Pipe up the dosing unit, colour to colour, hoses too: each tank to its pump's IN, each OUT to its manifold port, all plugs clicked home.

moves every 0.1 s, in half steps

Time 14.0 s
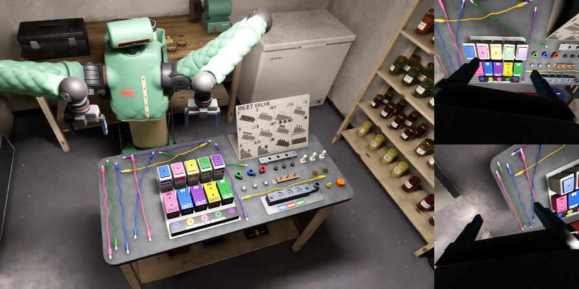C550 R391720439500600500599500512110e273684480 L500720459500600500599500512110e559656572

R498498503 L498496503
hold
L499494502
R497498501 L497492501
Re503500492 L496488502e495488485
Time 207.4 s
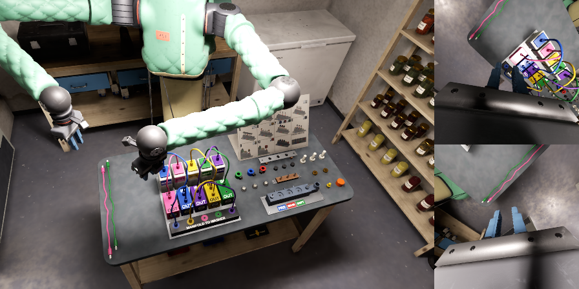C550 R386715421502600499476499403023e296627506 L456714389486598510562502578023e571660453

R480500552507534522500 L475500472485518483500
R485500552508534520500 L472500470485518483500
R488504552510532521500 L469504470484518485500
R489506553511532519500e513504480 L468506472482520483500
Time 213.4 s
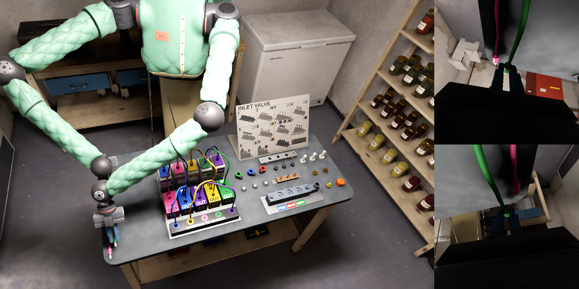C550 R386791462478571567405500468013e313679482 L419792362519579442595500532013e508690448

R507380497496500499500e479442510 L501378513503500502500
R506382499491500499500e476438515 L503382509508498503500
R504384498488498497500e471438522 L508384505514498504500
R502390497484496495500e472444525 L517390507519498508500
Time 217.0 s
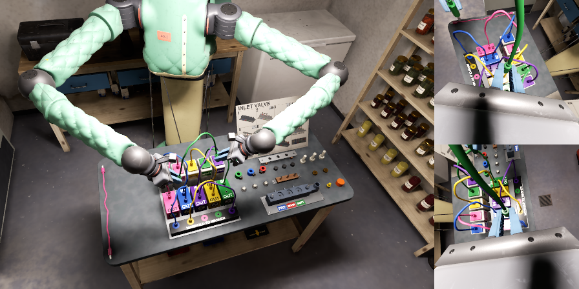C550 R485726395556579525540500409013e350676459 L517726423429569515521500598013e638676510

R589520496506472487500e618548465 L524516507502482516500
R575520499505476489500e610540472 L524516504501484513500
R568522502504478491500 L521518502501486510500
R563522503503478492500 L519518500500488507500
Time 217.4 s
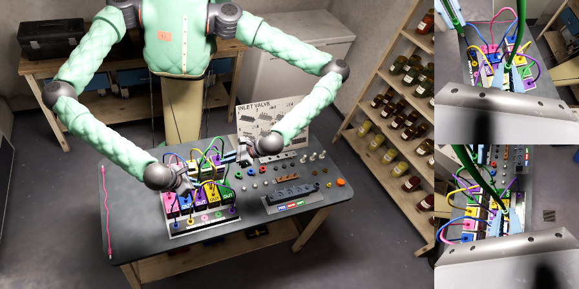C550 R502731394556573538556500417013e369683454 L523730423422562507510501600013e642678518

R561524502503478495500 L518520498501488506500
R558528502502480497500 L521524497499486504500
R558534507501480498500 L520528494501486503500
R552536508500482500500 L519534496500488500500
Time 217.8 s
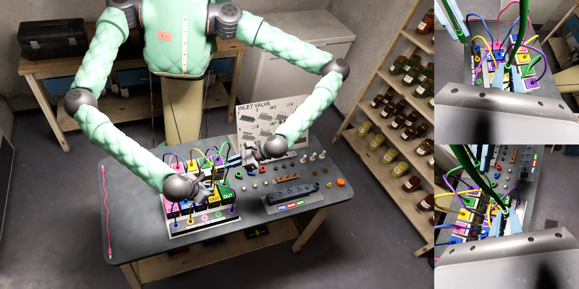C550 R514738394551571548568500427013e386688452 L527736421420560500500500600013e644680523

R548542507500484500500 L518538495500490500500
R537550505500486500500 L517544497500492500500
R526560505498490499500 L511552498500492500500e492518490
R514564504498494499500 L504556498
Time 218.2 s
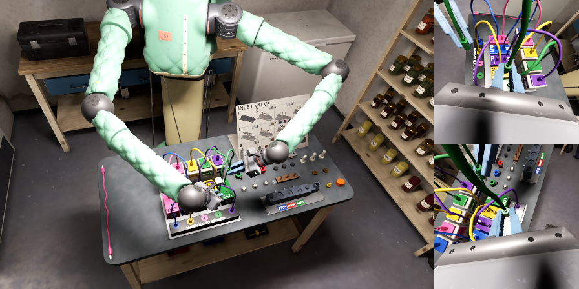C550 R522750395547571552574500433013e401693452 L531747420420560496495500600013e645682525

R502568504 L499558502
R499568504 L496558502
R496566502 L499558502
R498568503 L498560503
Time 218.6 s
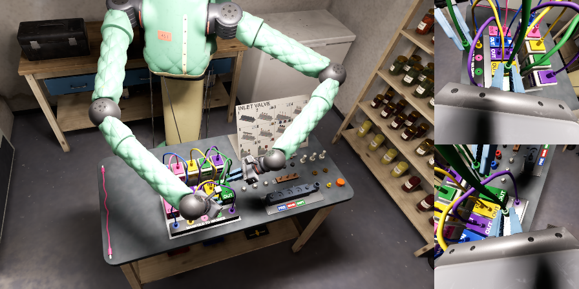C550 R522762395547571553575500433013e405700454 L531757420420560495494500600013e643687523

R498568503 L498560503
R498568503 L499560502
R498562503 L499554502e481530478
R496554502 L496546502e482522476
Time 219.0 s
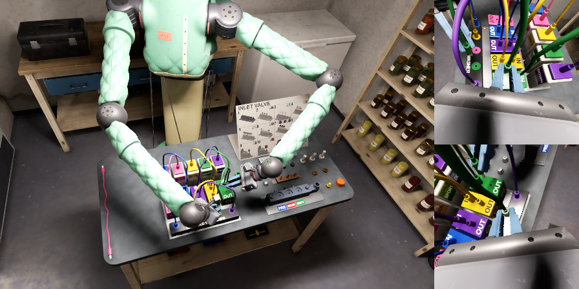C550 R522778395547571553575500433013e410707456 L531771420420560495494500600013e641692522

R496542502 L496536502e484522480
R498530503 L496526502
R499518504 L499516502
R497510505 L499508502
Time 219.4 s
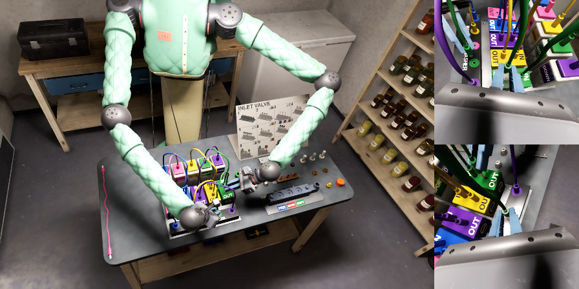C550 R522785395547571553575500433013e413711458 L531777420420560495494500600013e640694520

L499502502
R496498502
hold
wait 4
L493496503
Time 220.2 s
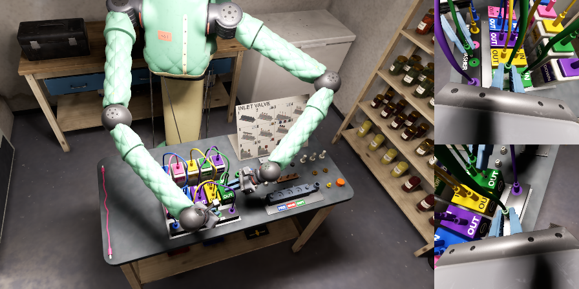C550 R522785395547571552574500433013e413711458 L531778420420560495494500600013e640694520

hold
hold
hold
hold
R502506508 L501510506
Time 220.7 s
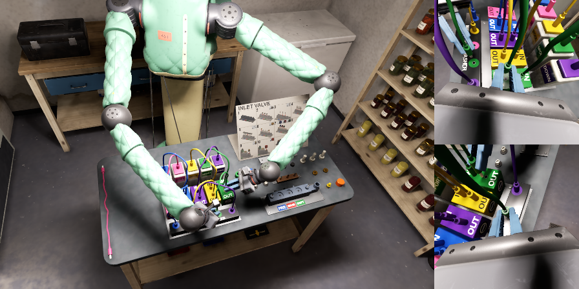C550 R522785395547571552574500433013e413711458 L530778420420560495494500600013e640695520

R506514513 L503522509
R504516512500498500500 L501522510
R500510507 L498514506
R498506503 L498508503
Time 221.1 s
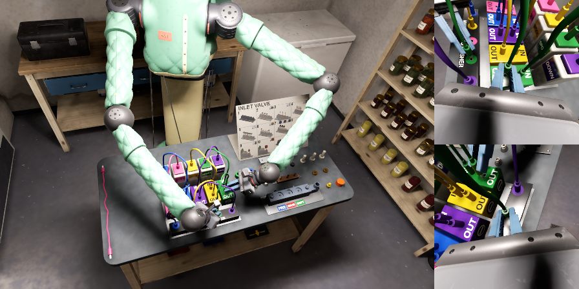C550 R523789396547571553575500434013e415713459 L531781421420559495494500600013e639696521

R496508502 L499512502
R496512502 L499516502
R496518502 L499522502
hold
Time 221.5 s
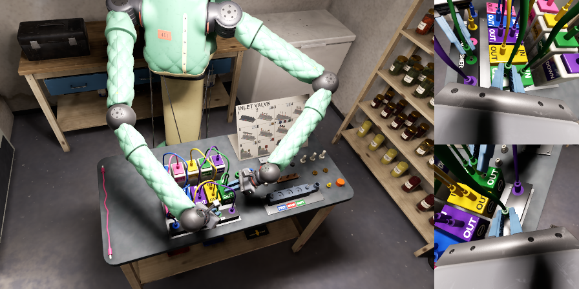C550 R523789396547570553575499434013e417713459 L531781421419558495495501600013e639697520

hold
R498508503 L498512503501498496500
R499498502 L498502503
R499496502 L498500503
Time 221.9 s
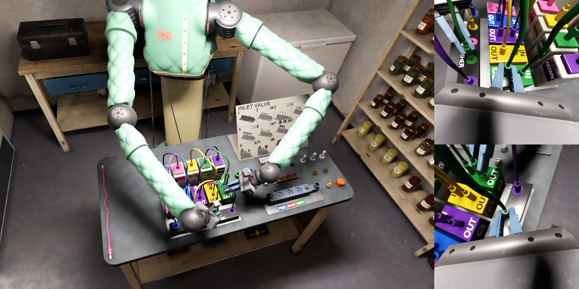C550 R523789396547570554575501434013e418713460 L531781421419559495494500600013e639698521

R499496502
R498498503
R498500503 L498502503
R498504503 L498506503
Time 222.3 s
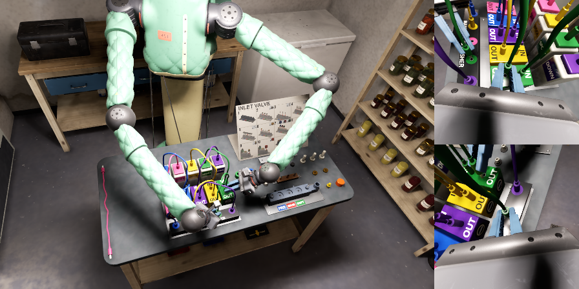C550 R523789396546571553575500434013e417713459 L531781421419559495494501600013e639697521

R498508503 L499510502
R498512503 L499516502
R498518503 L499520502499500497500
hold
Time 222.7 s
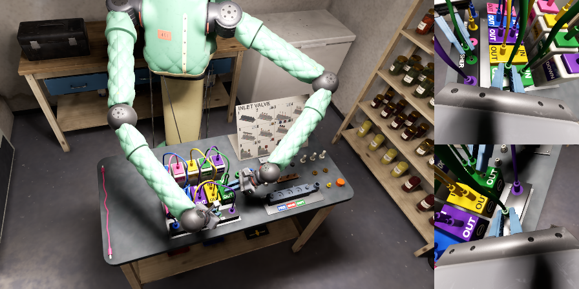C550 R523789396547570554575500434013e418713460 L531781421419558494494502600013e639698521

hold
R499510504 L499514502
R499502504 L499506502
L498504503
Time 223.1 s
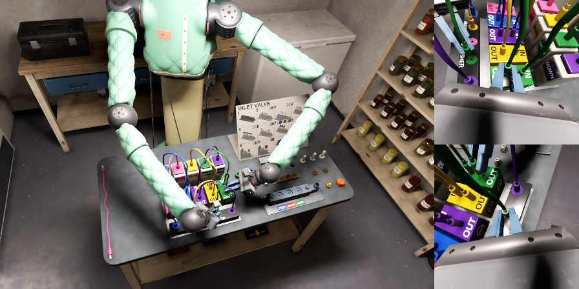C550 R523789396547570554575501434013e419713460 L531781421419558495494501600013e639698521

R498500506498500499500 L498504503498500496500
R498502506 L498506503
R498504506 L498508503
R498508506498502499500 L498510503
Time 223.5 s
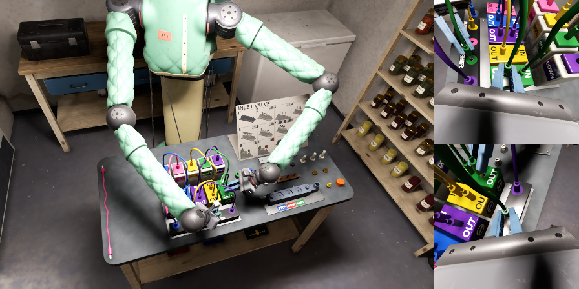C550 R523789396547570553575500434013e417713459 L531781421419559494494502600013e639697521

R498512506 L498514503
R498516506 L498520503
R498522506 L498524503
L498526503
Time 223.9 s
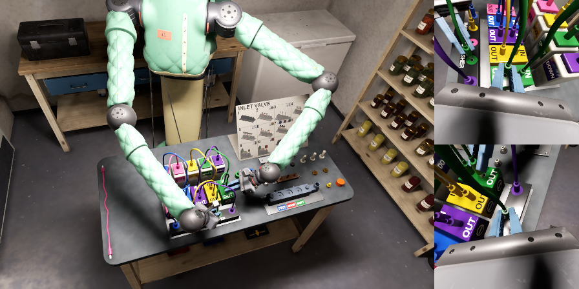C550 R523789396549569553575499434013e418714460 L531781421418558494494503600013e639698521

hold
hold
R499510504 L496514502
R500500507e514494497 L498504503
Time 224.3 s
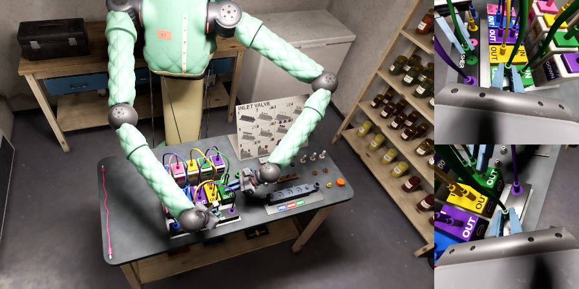C550 R523789396548569554575499434013e419714460 L531781421419558494494502600013e639699521

R500498507 L501502503
R500498507496500502500 L504502505
R500500507
R500502507 L504504505
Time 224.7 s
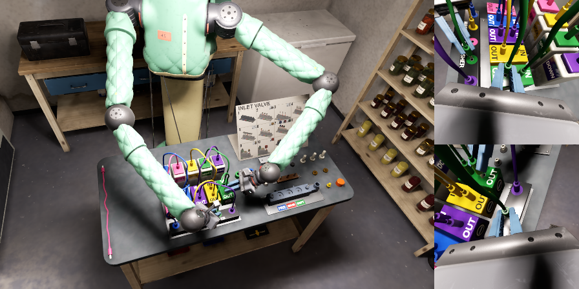C550 R523789396547570553575499434013e416712459 L531781421419558494494502600013e639697522

R499506504 L503508507
R499510504498500499500 L501512506
R499514504 L501518506
R499520504 L501522506
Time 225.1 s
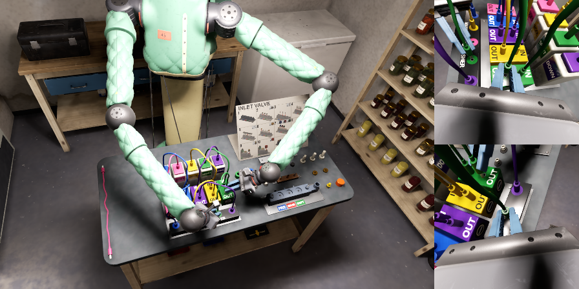C550 R523789396548570553575499434013e417712459 L531781421419558493494503600013e639698522

L501522506502500497500
R501520506
hold
hold
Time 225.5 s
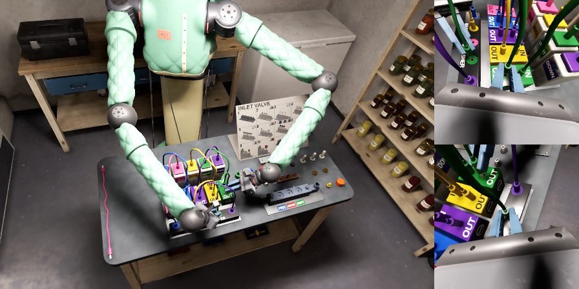C550 R523789396548570553575499434013e419713460 L531781421418557493494503600013e639699522

R501508506 L501512506
R501498506 L501504506e496492488
R503496507498500503500 L501502506
R503496507499500504500
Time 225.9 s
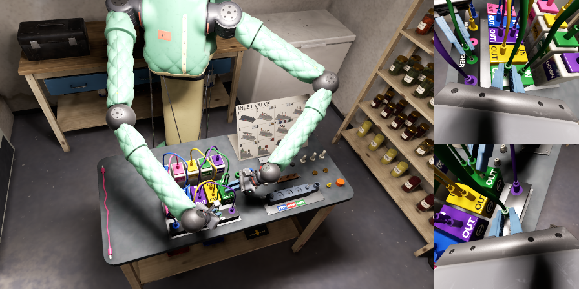C550 R523789396547571553575500434013e418712459 L531781421419558494494502600013e639697522

hold
R499498509 L503504507
R497502508 L500508507
R496506507 L500512507
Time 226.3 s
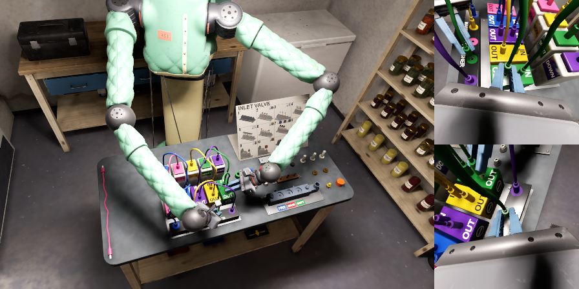C550 R524789396546571553575500434013e417712459 L532781421419558493494503600013e640697522

R497512505 L500516507501500496500
R497516505 L501522506
hold
R497518505
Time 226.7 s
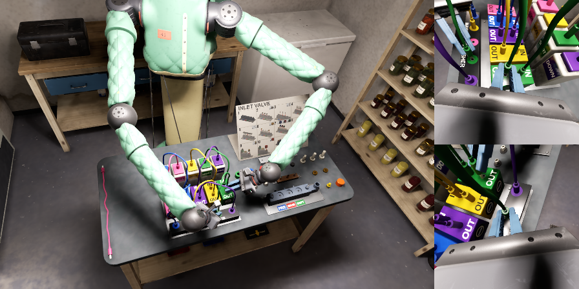C550 R524789396547570553575500434013e419712459 L532781421418557493494503600013e639697522

hold
hold
R497508505 L498512506
R498500506 L498502506
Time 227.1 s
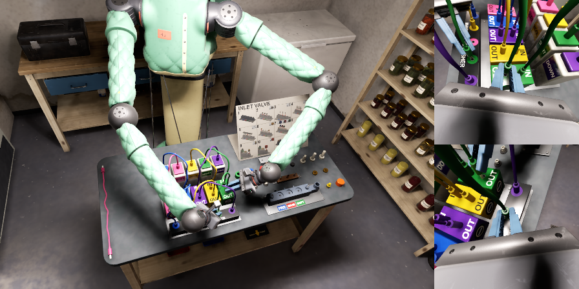C550 R524789396547570554575500434013e420712460 L532781421418557493494503600013e639698522

R498498506497500501500 L500500507
R498498506497500498500
L500502507
R498500506 L500504507
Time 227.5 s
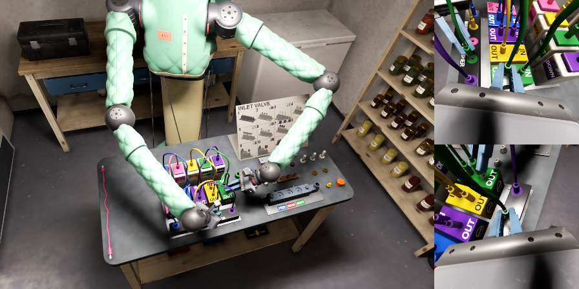C550 R524789396548570553575499434013e416712459 L532781421419559493494503600013e640697522

R498504506 L500508507
R499508504 L501512506
R499514504 L501516506
R498518506 L501522506
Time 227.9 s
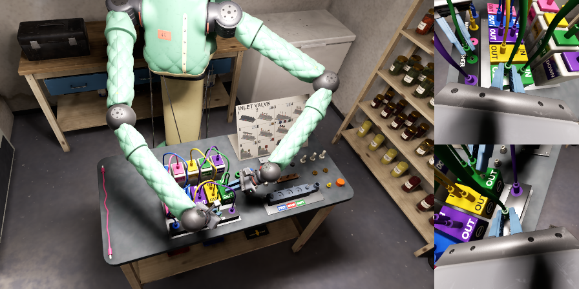C550 R524789396548570553575499434013e418712459 L532781421419558493494503600013e640697522

hold
hold
hold
hold
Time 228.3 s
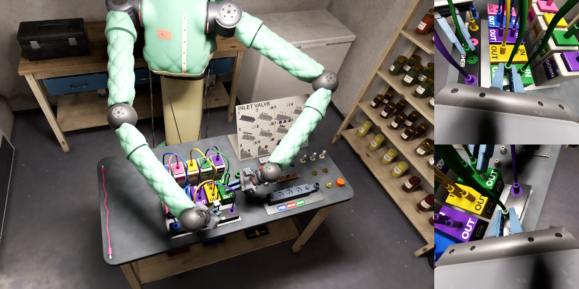C550 R524789396548570553575498434013e419713460 L532781421418557493494503600013e639698522

L498522506
hold
R500516507 L498518506
R500508507 L498508506
